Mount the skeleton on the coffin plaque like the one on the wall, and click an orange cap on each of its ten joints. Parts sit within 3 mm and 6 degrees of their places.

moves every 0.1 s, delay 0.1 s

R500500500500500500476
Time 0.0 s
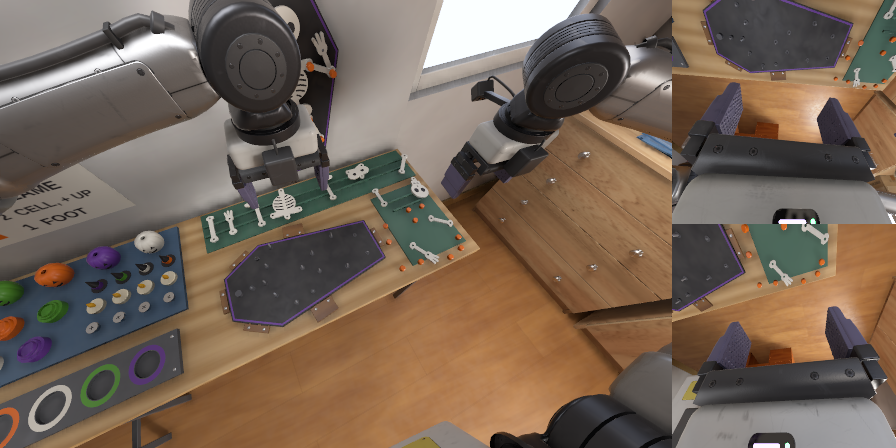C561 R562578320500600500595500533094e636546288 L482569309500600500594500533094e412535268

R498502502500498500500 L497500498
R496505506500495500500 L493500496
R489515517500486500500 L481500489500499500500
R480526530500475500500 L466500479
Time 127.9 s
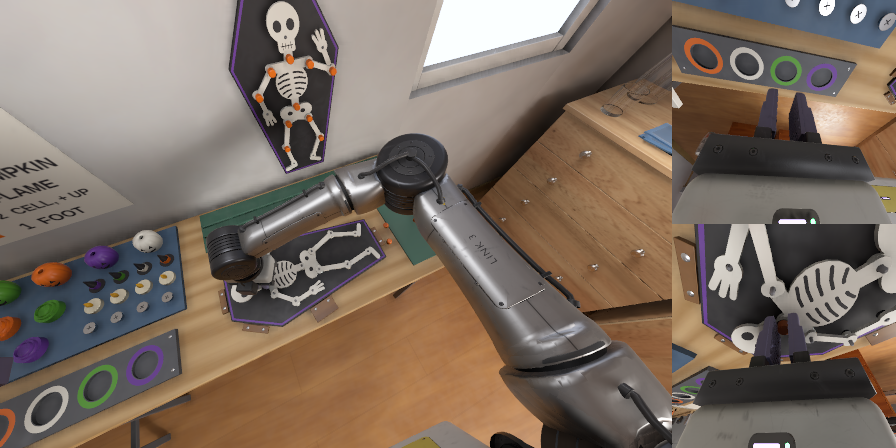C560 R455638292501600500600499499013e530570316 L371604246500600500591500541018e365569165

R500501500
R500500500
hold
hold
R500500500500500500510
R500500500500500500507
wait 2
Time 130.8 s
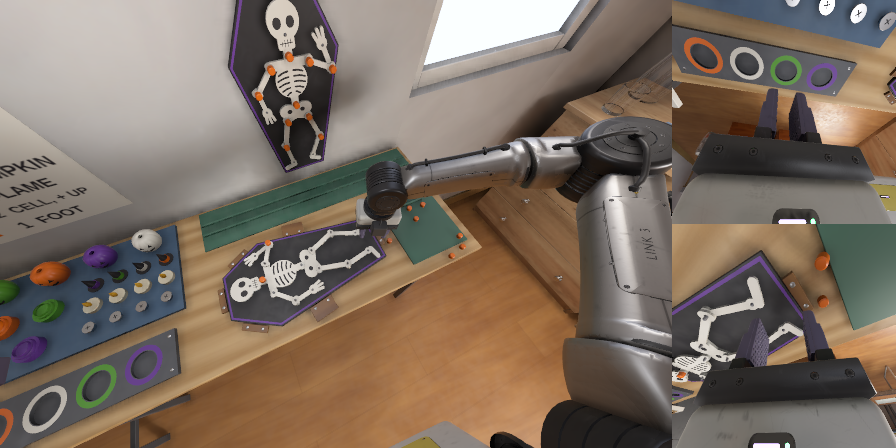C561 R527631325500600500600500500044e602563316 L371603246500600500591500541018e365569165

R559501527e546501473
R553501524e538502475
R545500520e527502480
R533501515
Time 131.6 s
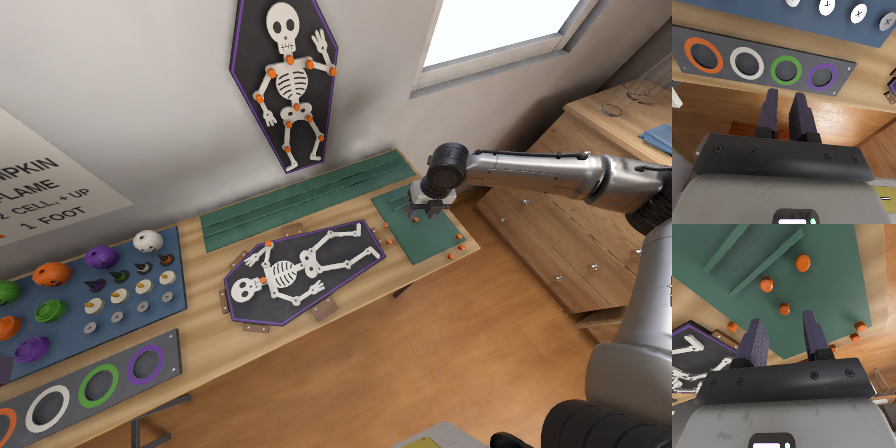C561 R559634339500600500600500499044e627565301 L371604246500600500591500541018e365569165

R500505500
hold
hold
hold
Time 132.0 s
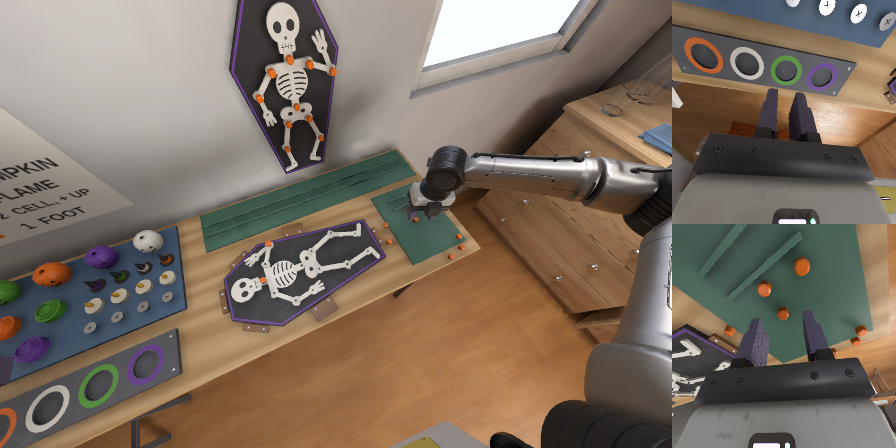C561 R559636339500600500600500499044e627566301 L371604246500600500591500541018e365569165

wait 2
R500504501500500500480
R499509501
R499512500
R499512500
R500512500
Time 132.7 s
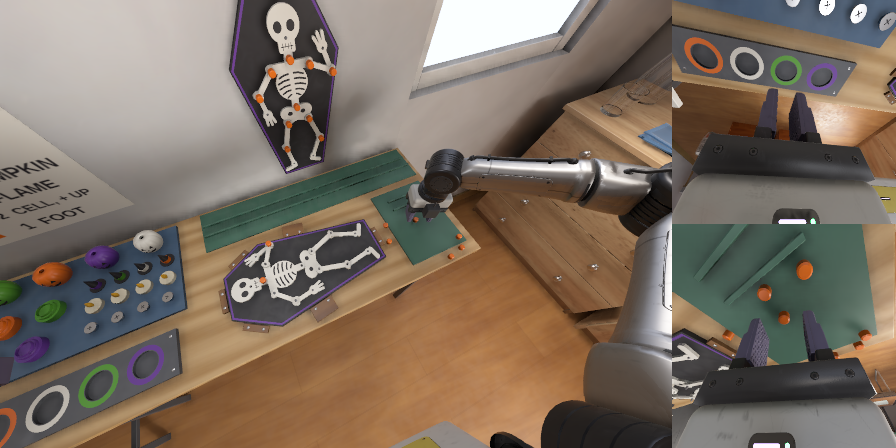C561 R559639339500600500600500499044e626567301 L371604246500600500591500541018e365569165

R500510500
R500507500
R500504500
hold
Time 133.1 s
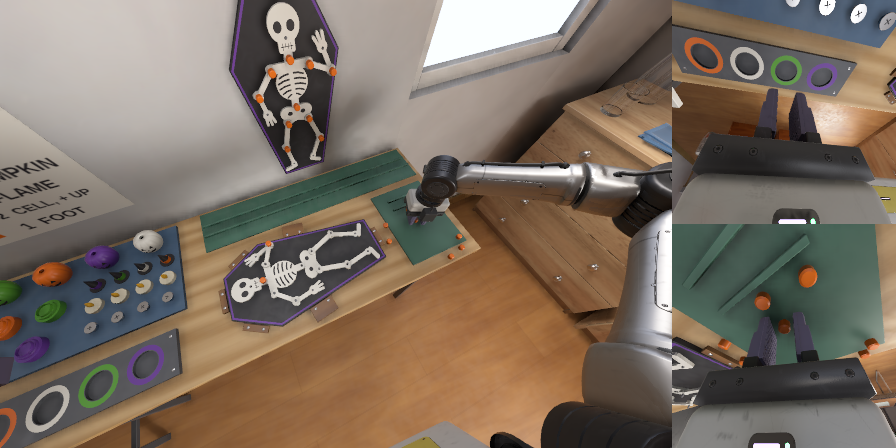C561 R559643339500600500600500499024e626569302 L371604246500600500591500541018e365569165

hold
R500500500500500500476
hold
hold
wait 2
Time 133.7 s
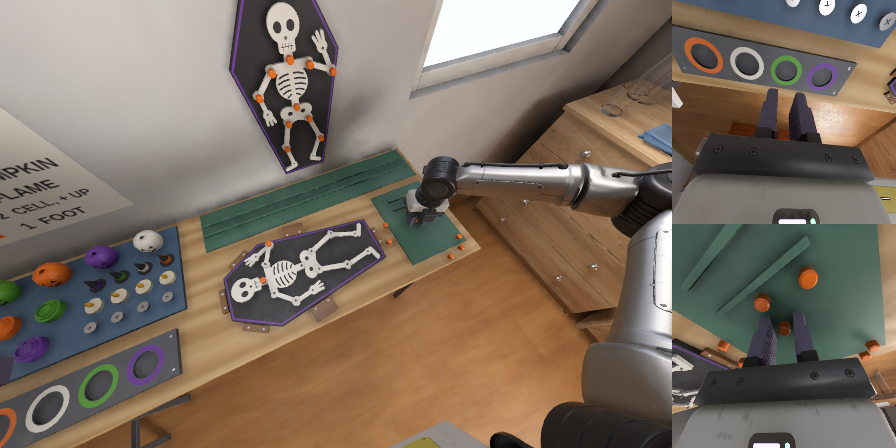C561 R559643339500600500600500499020e626569302 L371604246500600500591500541018e365569165

hold
hold
hold
R500496500
R499490499
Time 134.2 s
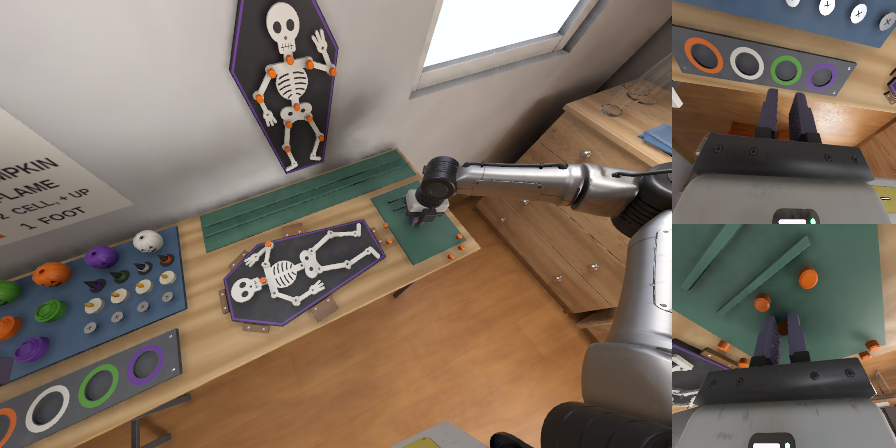C561 R559643339500600500600500499013e626569302 L371604246500600500591500541018e365569165

R494480496500498500500
R485473492500495500500e496488503
R467477483500490500500e484487512
R451486474500485500500e473490520
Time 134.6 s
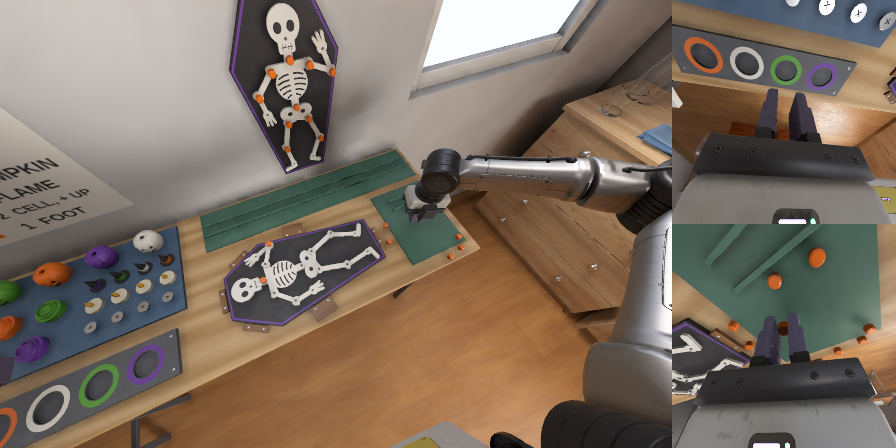C561 R555635337500600500600500504013e625567302 L371605246500600500591500541018e365570165

R441495467499482500500e462495526
R437497465499481501500e454496528
R436500464499480501500e447498528
R436500464500480500500e443499526
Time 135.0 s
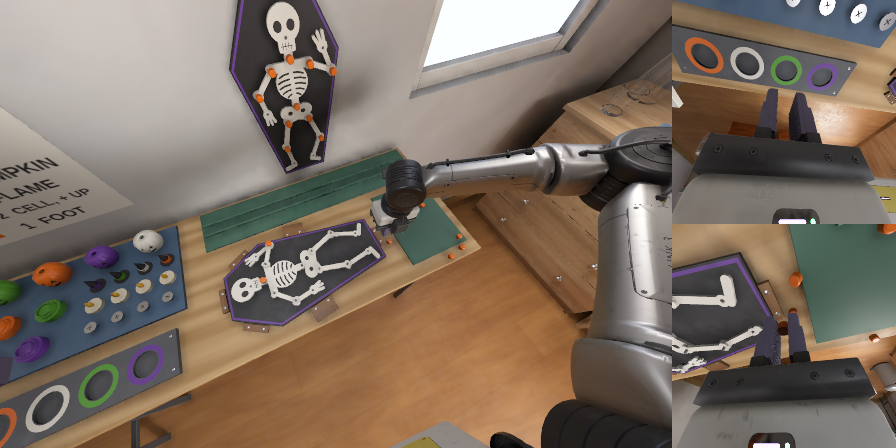C561 R531632324500600500596500529013e611563312 L371604246500600500591500542018e365569165

R436500464500480500500e435500523
R437500464500480501500e433502518
R436500464500480501500e432500514
R436501465500480500500e429502509
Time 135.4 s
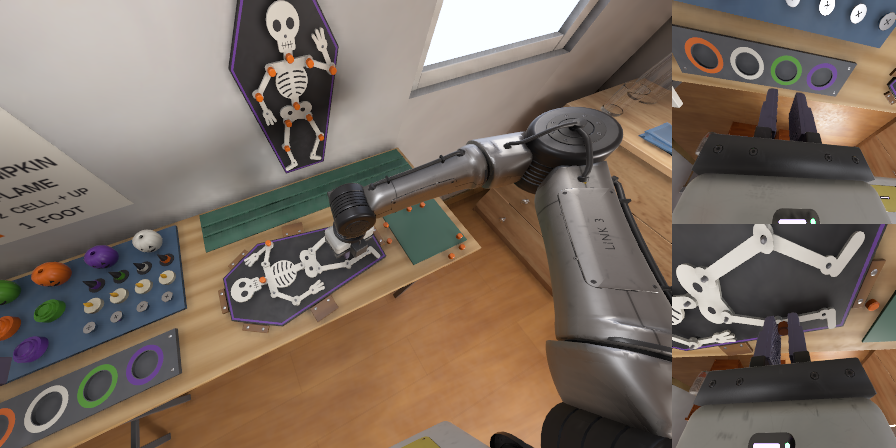C561 R504632308500600500583500556013e585563321 L371604246500600500591500542018e365569165

R437500465500481500500e430503503
R439500465499481501500e432504497
R444500468500482501500
R451499473500484500500
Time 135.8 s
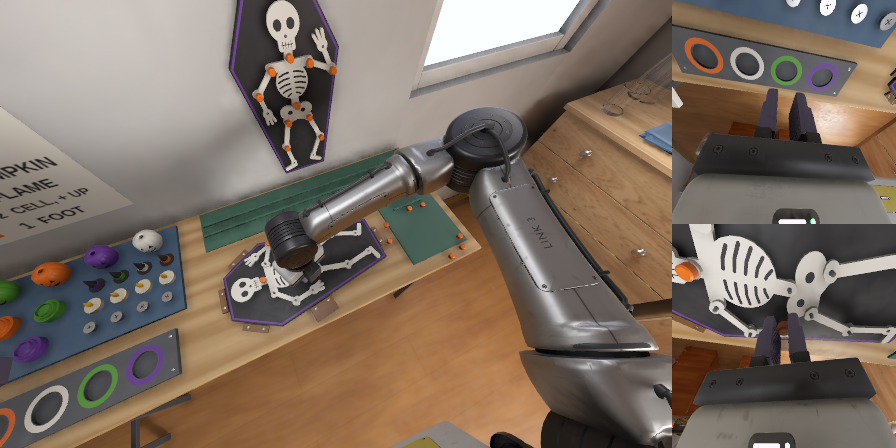C561 R479632294500600500565500576013e555564323 L371603246500600500591500541018e365569165

R462500479500488500500
R473500485500492501500
R485502492500495501500
R493503497
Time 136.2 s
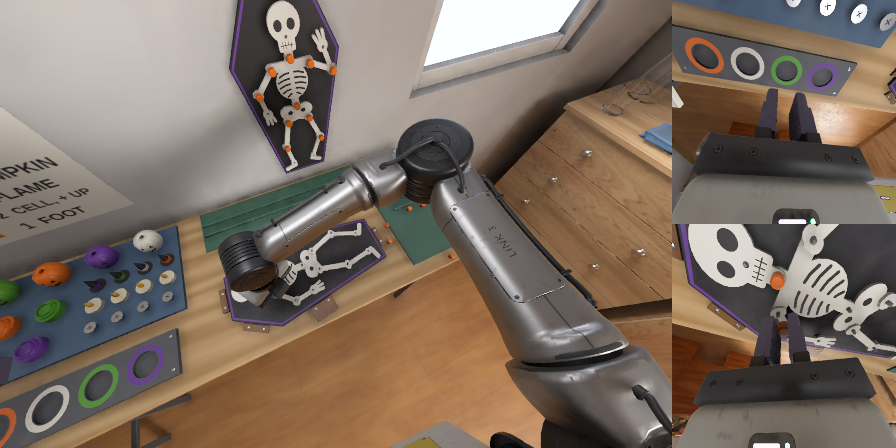C561 R464632286500600500552500586013e537565319 L371603246500600500591500541018e365569165

R498503499
R500502500
hold
hold
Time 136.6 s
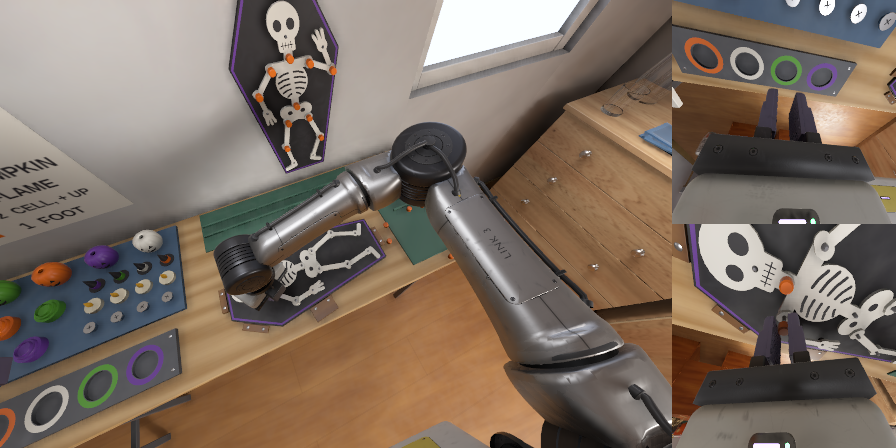C561 R463633285500600500551500586013e535566318 L371604246500600500591500541018e365569165

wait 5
R500502500
R500504499501500499500
R500506499
R500507499
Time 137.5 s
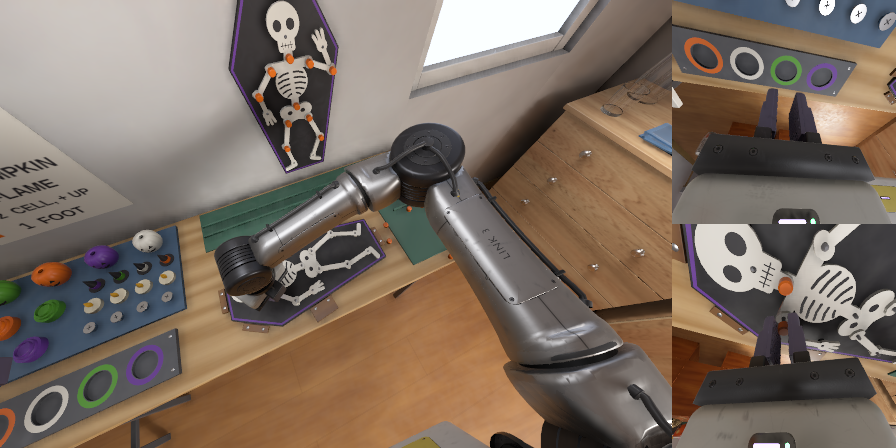C561 R463634285500600501551499586013e535567318 L371604246500600500591500541018e365569165

R500508500
R500507500
R500506500
R500504500
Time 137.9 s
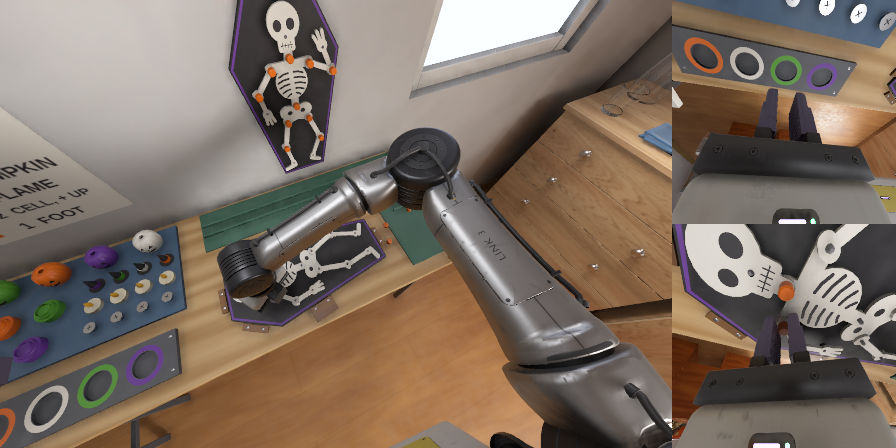C561 R463637285501600501551499586013e534569318 L371604246500600500591500541018e365569165

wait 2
R500505500 Le500495499
R500507500
R500510500
R500512500
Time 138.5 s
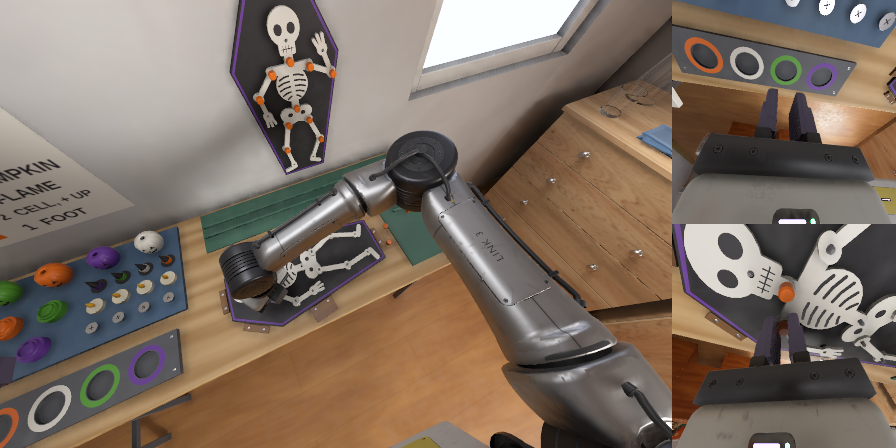C560 R463639285500600501551499586013e534570318 L371605246500600500591500541018e365569165

R500512500
hold
R500509500
R500506500
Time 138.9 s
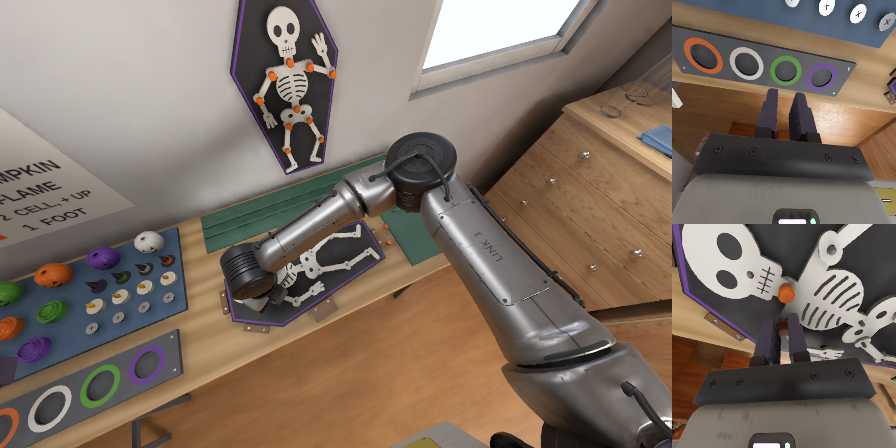C560 R463639285500600501551499586013e534570318 L371605246500600500591500541018e365569165

R500503500
R500501500
R500500500
hold
hold
R500500500500500500510
R500500500500500500507
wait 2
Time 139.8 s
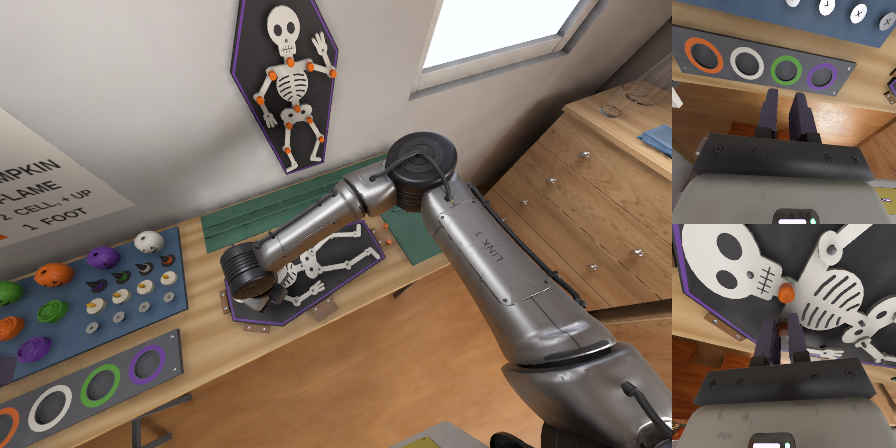C561 R463639285500600501551499586013e534570318 L371605246500600500591500541018e365569165

hold
hold
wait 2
R500497500
R501493500
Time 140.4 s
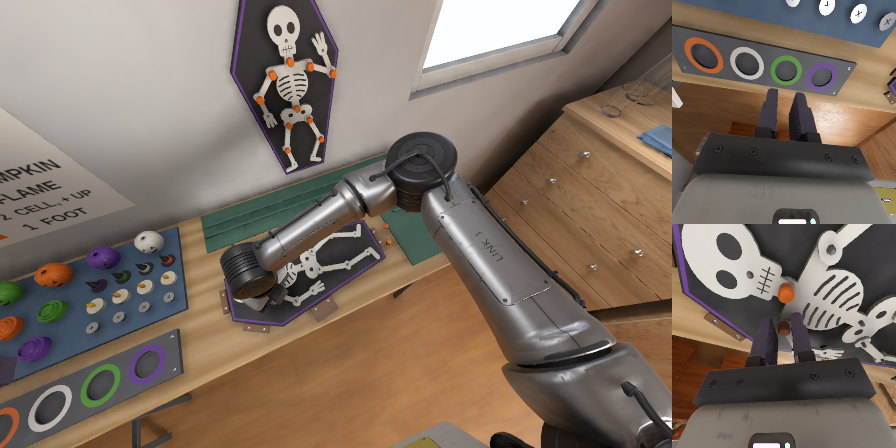C561 R463639285500600501551499586020e534570318 L371605246500600500591500541018e365569165

R505487502
R513485504500502500524
R529489510500505500500
R546495515500507500500e545490511
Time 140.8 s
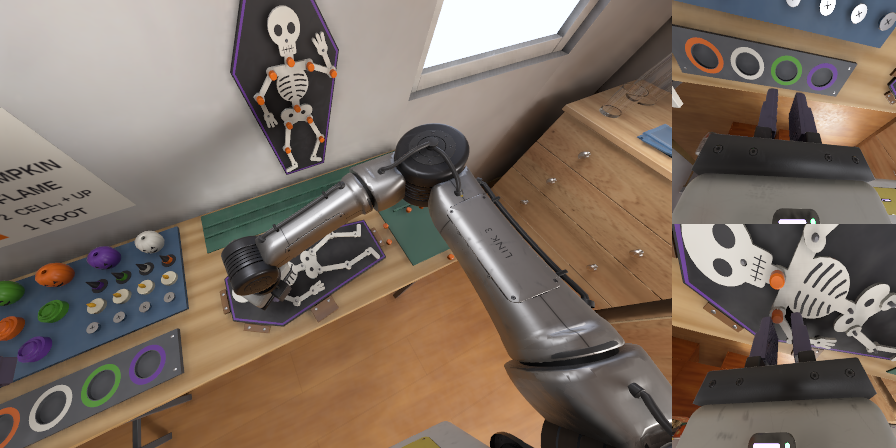C561 R467634286500600501552499585020e537568319 L371605246500600500591500541018e365569165

R559499519500508500500
R565500520500509500500
R567501521499510499500
R567500521499510499500
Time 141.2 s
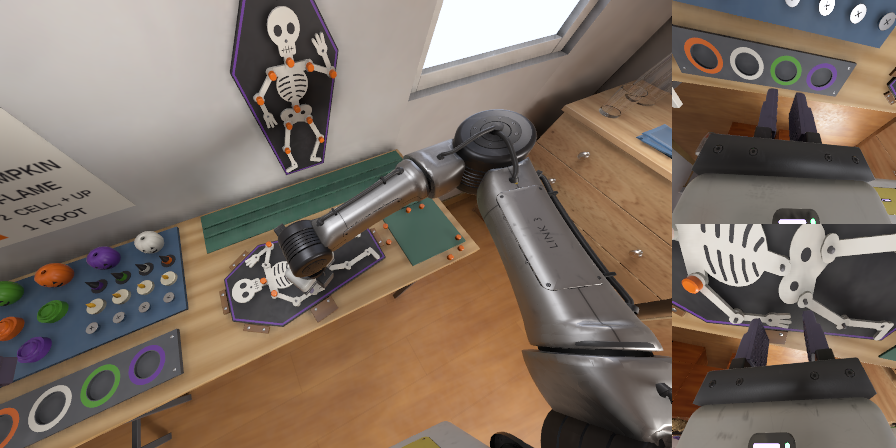C561 R491634294500600501562499578044e560565323 L371605246500600500591500541018e365569165

R567500522500510500500e577494491
R567500521500509500500
R567500521500510500500
R567501521500510499500
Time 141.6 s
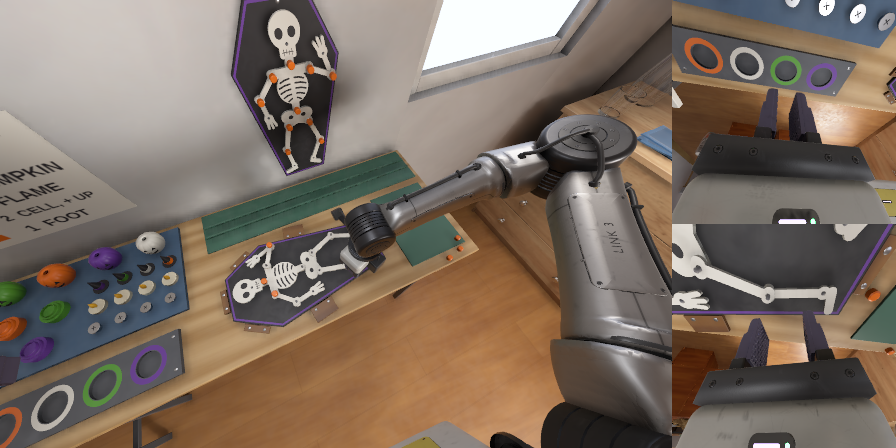C560 R518635303500600500572500569044e591564320 L371606246500600500591500541018e365570165

R566500521500510499500
R566500522500509499500
R566500522500509500500
R567500521500510500500
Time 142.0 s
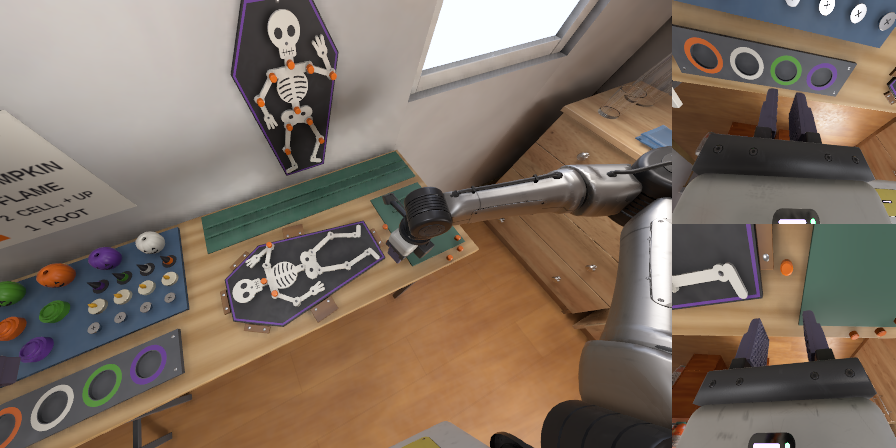C561 R546634312500600500581500558044e621566306 L371606246500600500591500541018e365570165

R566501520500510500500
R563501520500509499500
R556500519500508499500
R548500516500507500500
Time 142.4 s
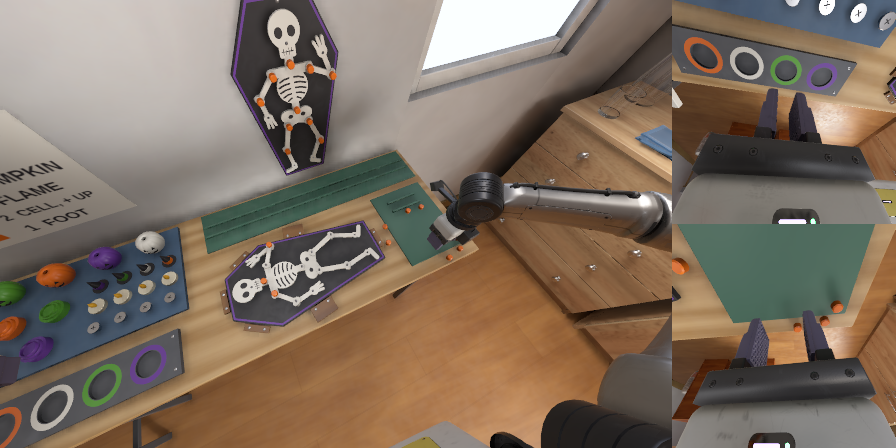C561 R573635320500600500588500547044e641568286 L371606246500600500591500541018e365570165

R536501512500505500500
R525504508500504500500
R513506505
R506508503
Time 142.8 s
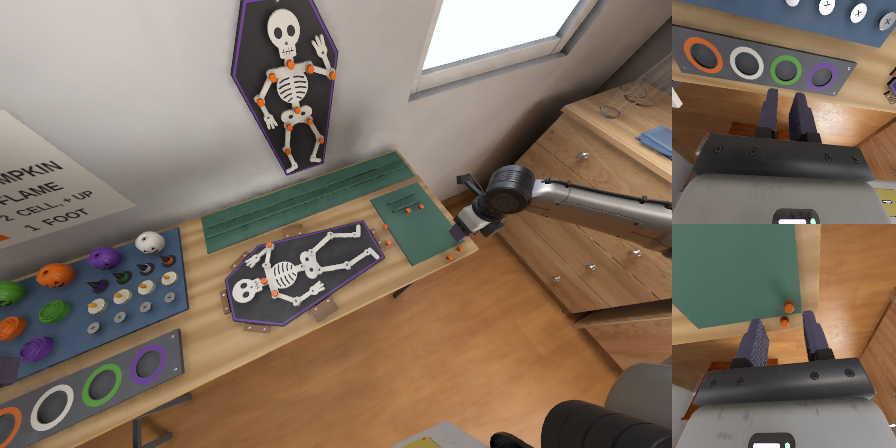C561 R586636325499600500592501540044e648570275 L371606246500600500591500541018e365570165

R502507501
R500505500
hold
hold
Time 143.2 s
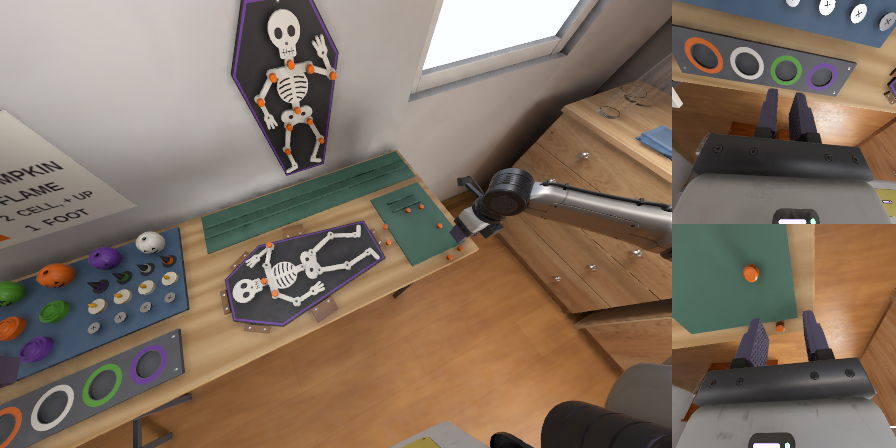C561 R587638325500600500592500540044e648570275 L371606246500600500591500541018e365570165

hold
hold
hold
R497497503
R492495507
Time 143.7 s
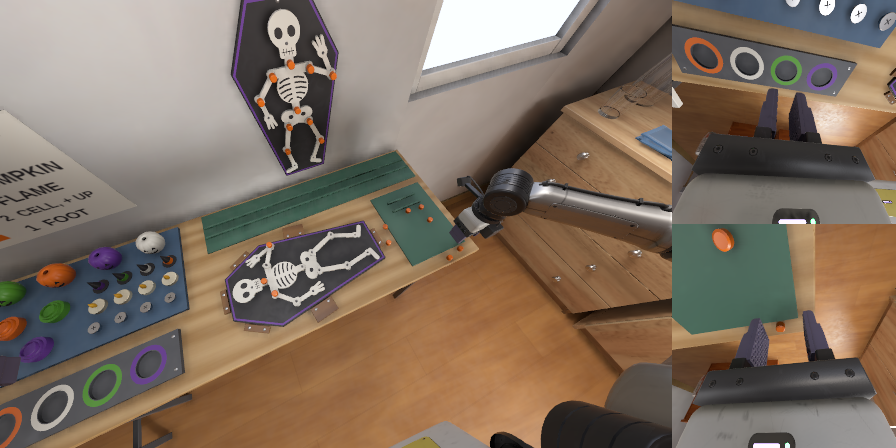C561 R587638325500600500592500540044e648570275 L371606246500600500591500541018e365569165

R483492516
R475491523
R470494527
R472498526
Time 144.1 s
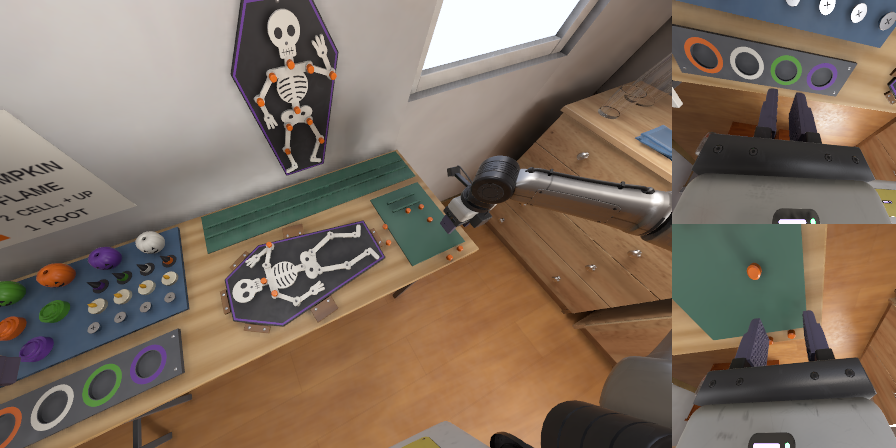C561 R579635332500600500592500540044e644569282 L371606246500600500591500541018e365569165

R478502520
R484503514
R491506508
R496508504
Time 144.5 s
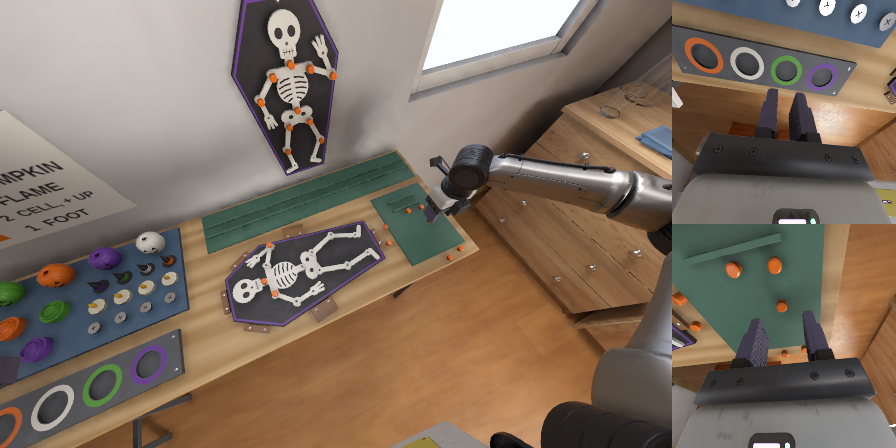C561 R571636340500600500592500540044e635569293 L371606246500600500591500541018e365569165

R499508501
hold
R500501500
hold
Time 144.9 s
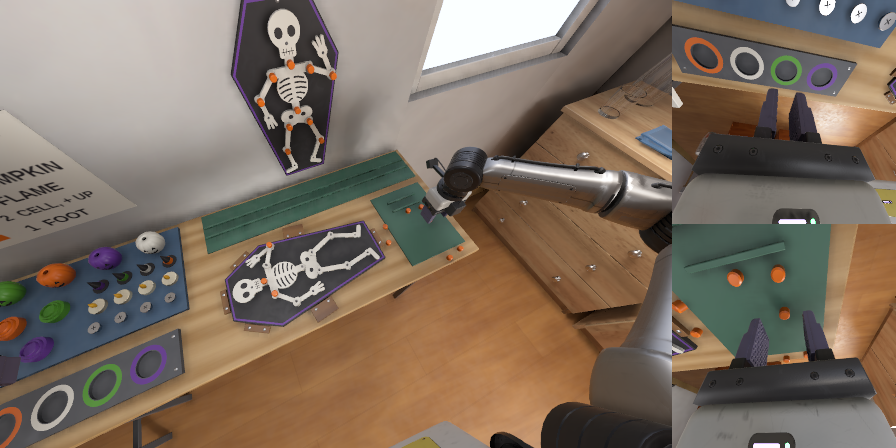C561 R570638341500600500592500540044e634570294 L371606246500600500591500541018e365569165

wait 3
R500505500500500499480
R500509499
R500512499e497499504
R500512499e498499502
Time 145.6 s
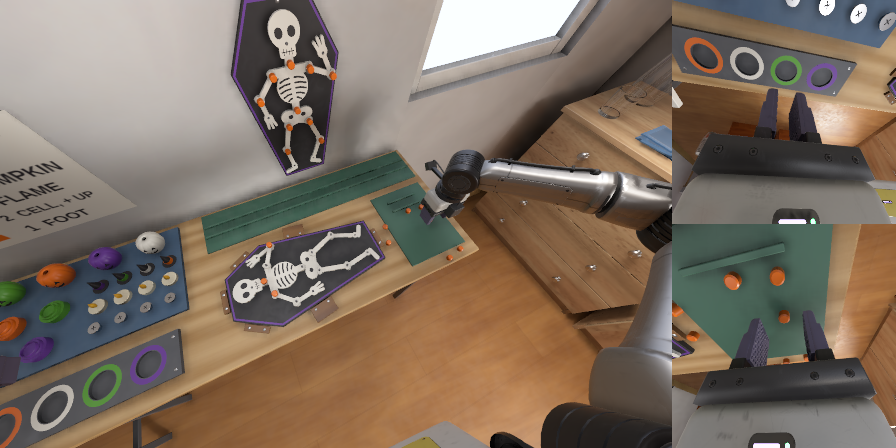C561 R570640340501600500592500540044e633570295 L371606246500600500591500541018e365570165

R501511500
R501510500
R500507500
R500504500
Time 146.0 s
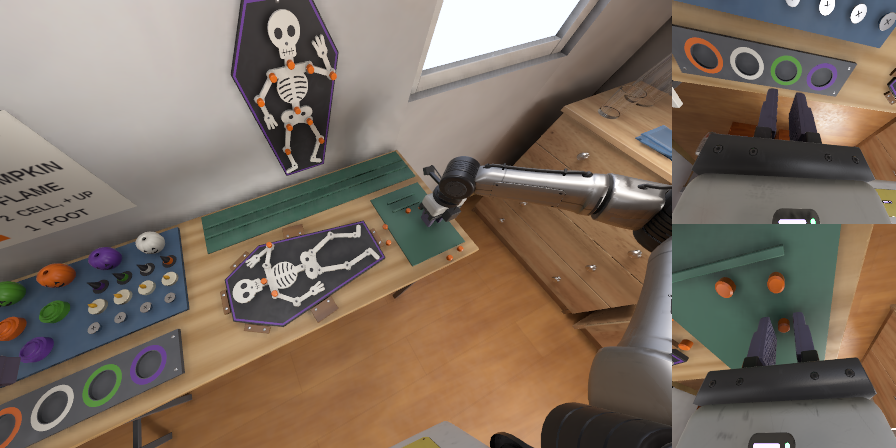C561 R570645340501600500592500540024e632571296 L371606246500600500591500541018e365570165

R500502500
hold
R500500500500500500476
hold
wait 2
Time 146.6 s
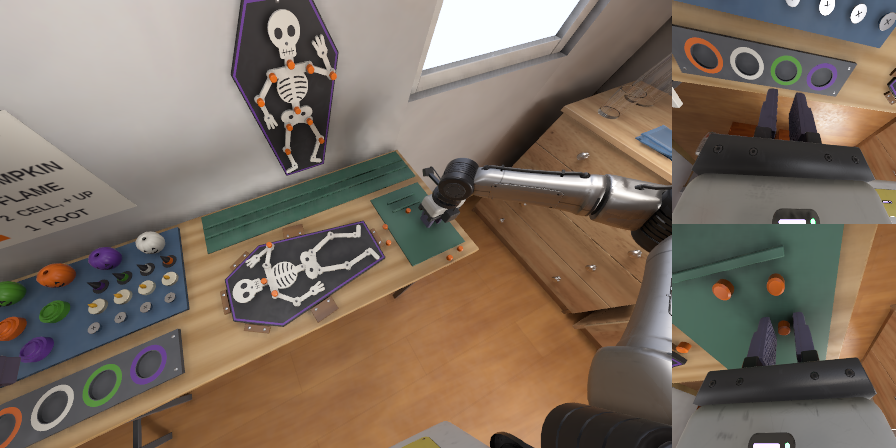C561 R570646340501600500592500540024e632571296 L371606246500600500591500541018e365570165

hold
hold
hold
hold
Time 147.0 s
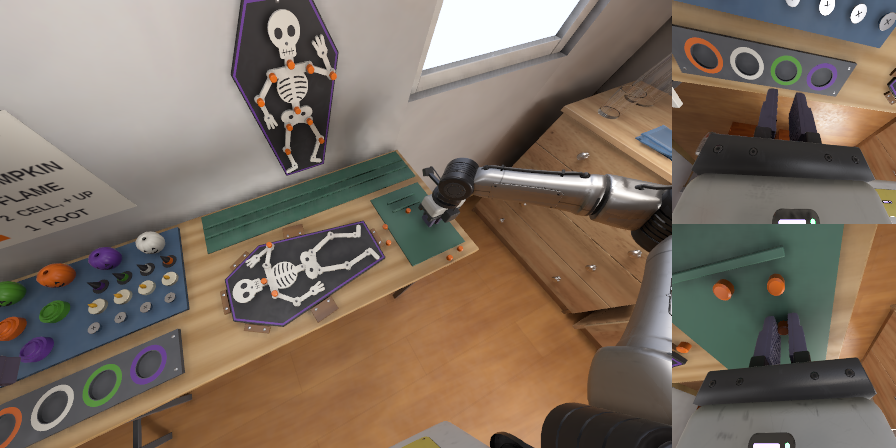C561 R570646340501600500592500540013e632571296 L371606246500600500591500541018e365570165

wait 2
R500496500
R499491500
R494481498
R485474495
R467477490
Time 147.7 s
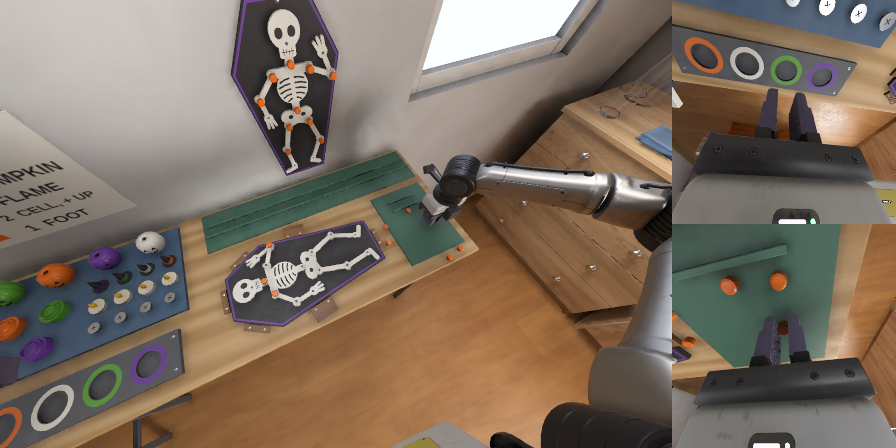C561 R570642340501600500592500540013e633570296 L371606246500600500591500541018e365570165

R449485485
R436494480e464496531
R432498479e455496534
R432500478e448497534
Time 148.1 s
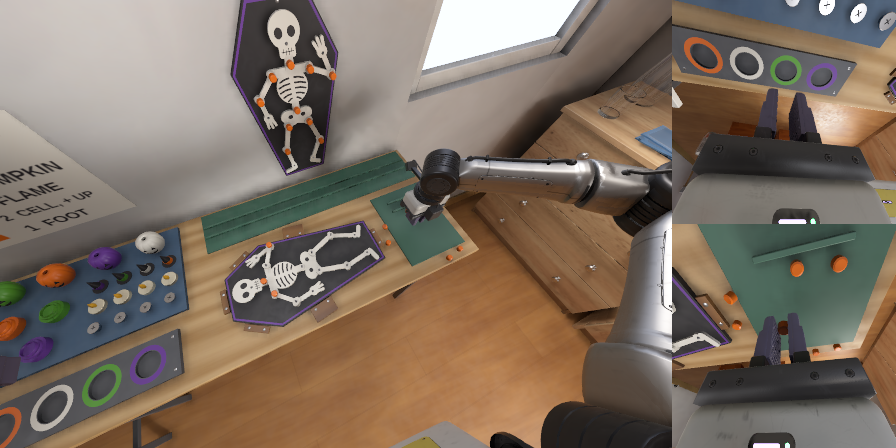C561 R551635334501600500592499540013e624568304 L371606246500600500591500542018e365569165

R432500478e446499531
R432500478e441501528
R432501478e439504524
R431500478e436504520
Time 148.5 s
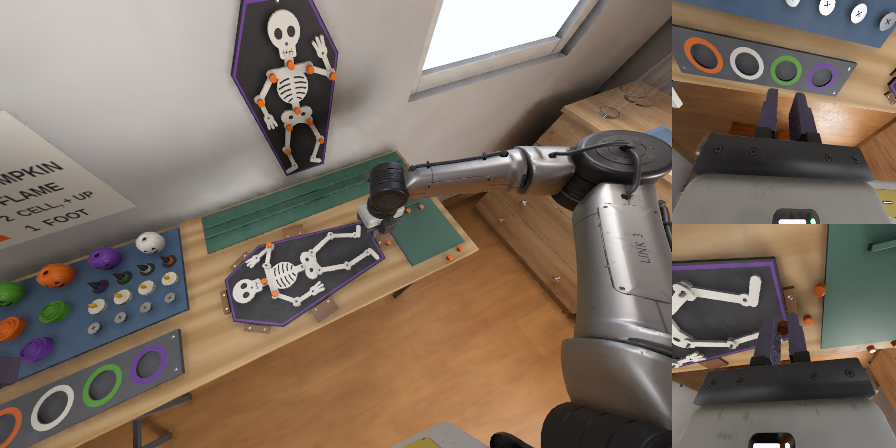C561 R523635325501600500592499540013e601567317 L371606246500600500591500541018e365569165

R431500478e433504516
R431499479e432503511
R432501479e432504505
R434501478e433503500
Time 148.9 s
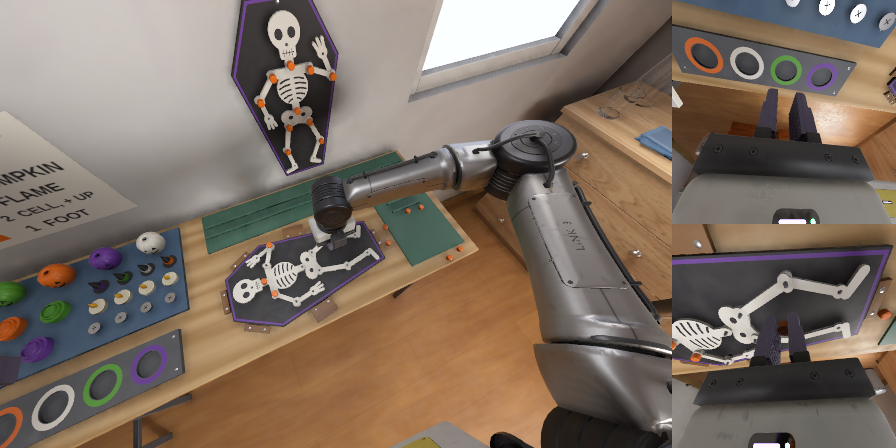C560 R495635316501600500592499540013e573569323 L371606246500600500591500541018e365570165

R435499479
R441499481
R449500484
R461501488
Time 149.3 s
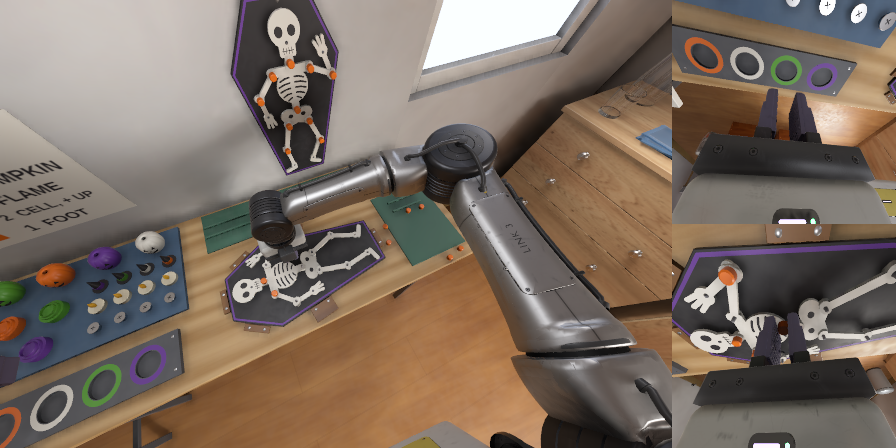C561 R468634307501600499592499540013e546570321 L371606246500600500591500541018e365569165

R473501492
R485501496
R493502498
R498503500
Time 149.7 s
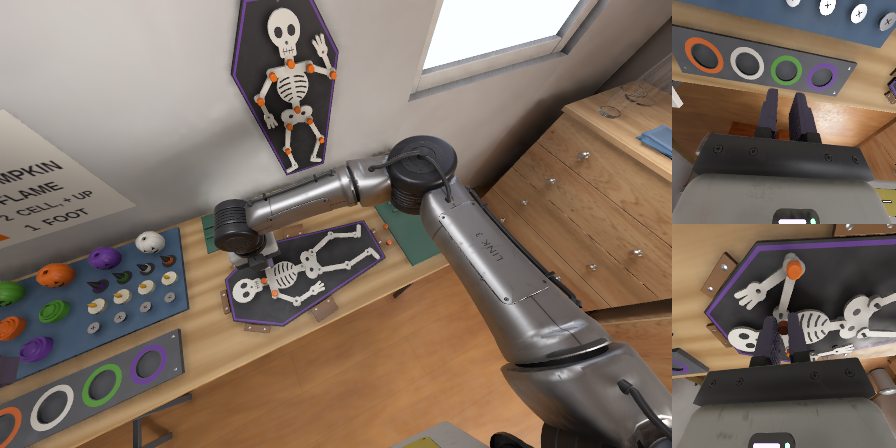C561 R455635303501600500592500540013e534572318 L371606246500600500591500541018e365569165

hold
hold
hold
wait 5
R501502499501500500500
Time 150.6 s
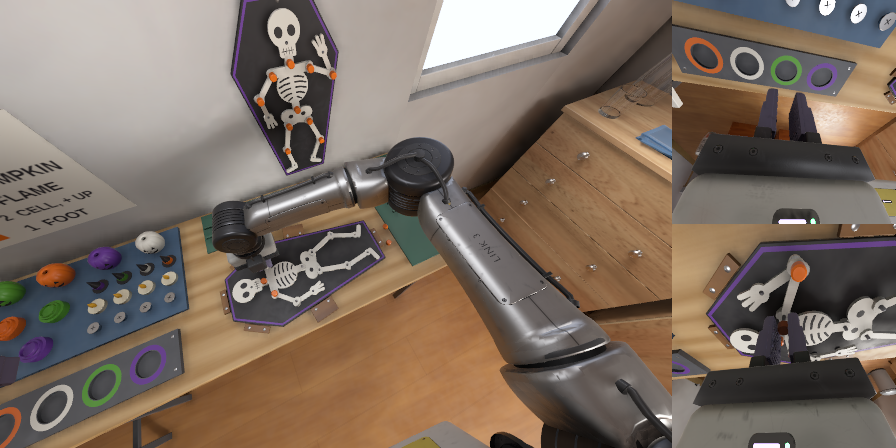C561 R455636303501600500592500540013e533573318 L371606246500600500591500541018e365569165

R501504499502500500500
R501506499
R500506499
R500507500
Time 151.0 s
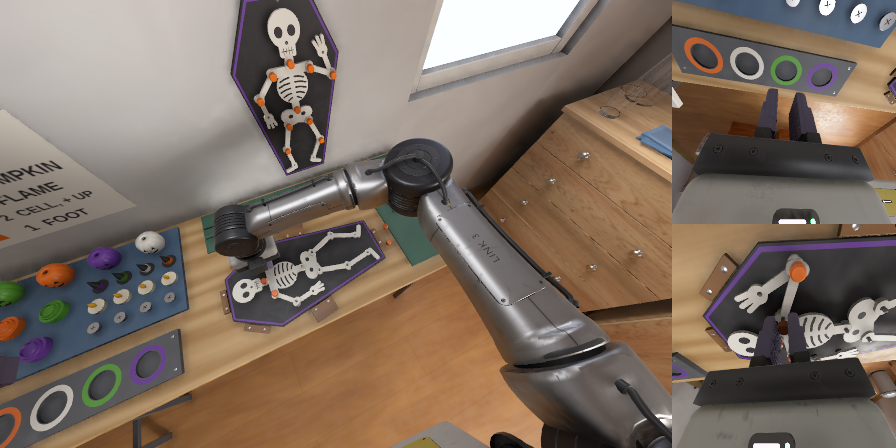C561 R455637303501600501592499540013e533573318 L371606246500600500591500541018e365569165

R500506500e497501499
R500505500e500499500
R500504500
hold
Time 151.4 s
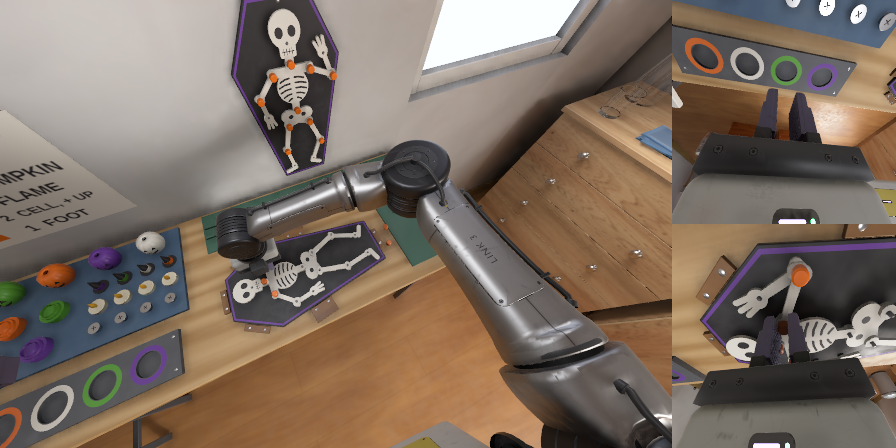C560 R455639303500600501592499540013e533573317 L371606246500600500591500541018e365569165

hold
hold
R500504499
R500507499
R501510499
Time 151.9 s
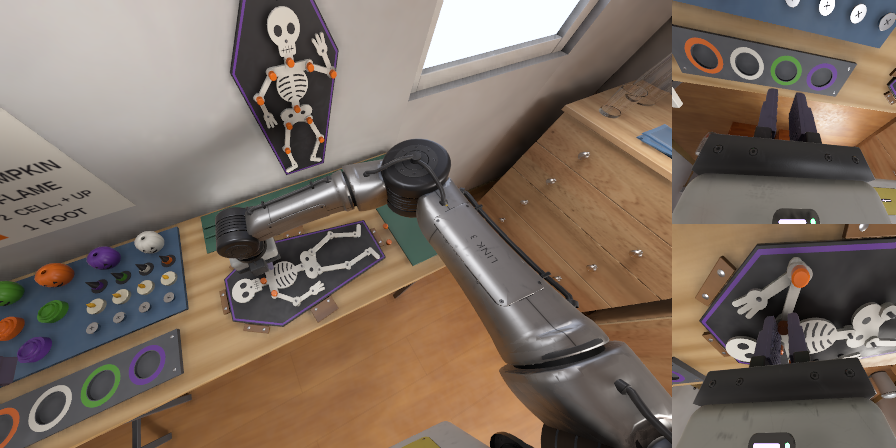C560 R455639303501600501592499540013e533573317 L371605246500600500591500541018e365569165

R501512499
R501513499
R501512499
R501509499
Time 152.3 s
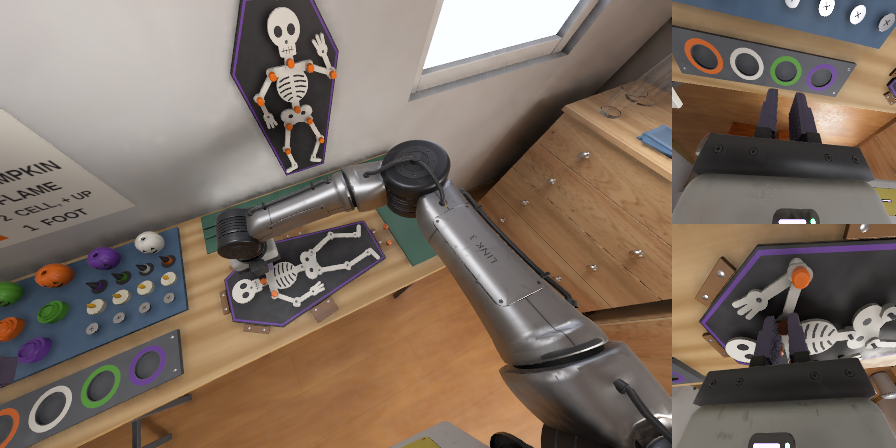C560 R455639303500600502592499540014e533574317 L371605246500600500591500541018e365569165

R501506499
R501504499
R501501499
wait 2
R501500499500500500510
R501500499500500500507
hold
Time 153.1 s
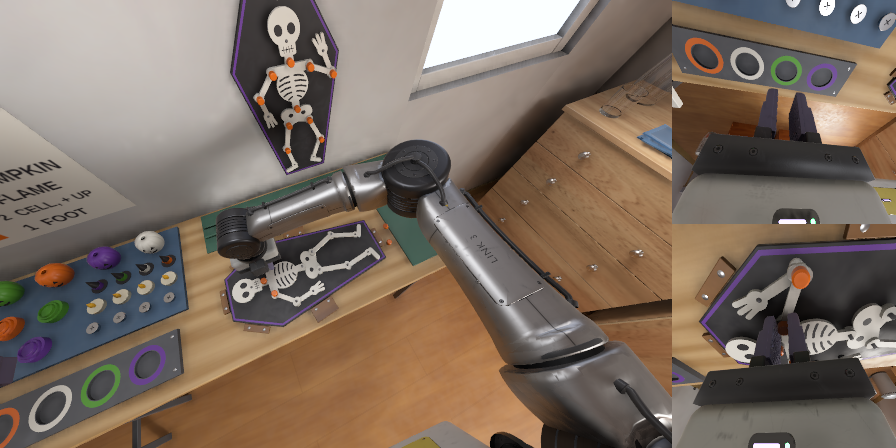C560 R455639303500600502592499540013e533574317 L371605246500600500591500541018e365569165

hold
hold
hold
hold
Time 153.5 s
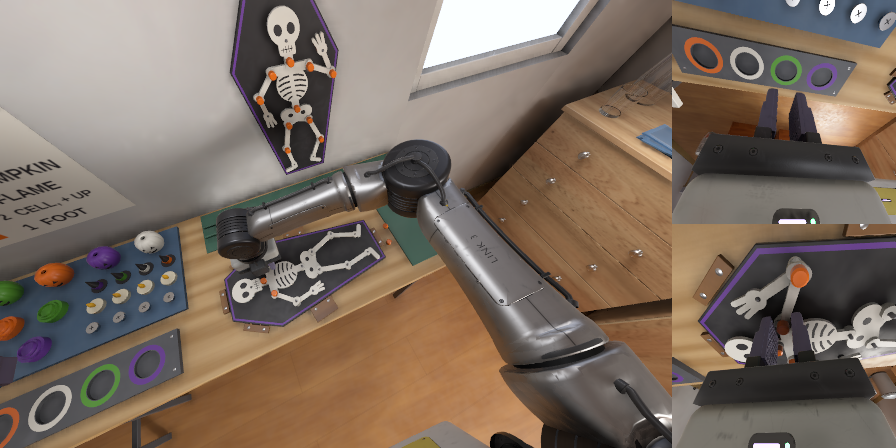C561 R455639303500600502592499540020e533574318 L371605246500600500591500541018e365569165

hold
R500497500
R501492500
R506487501
R516486501500500500524
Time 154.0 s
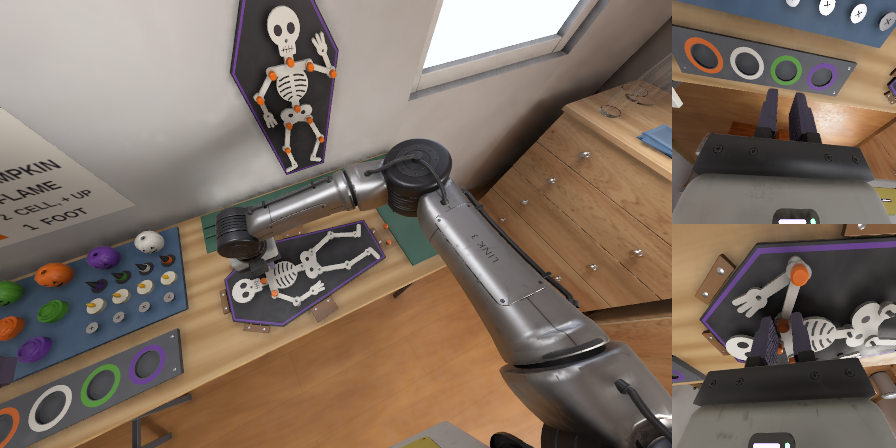C561 R455638303500600502592499540020e533573318 L371605246500600500591500541018e365569165

R535490502
R554496503e551491513
R567500504e562491513
R572500504e568491508
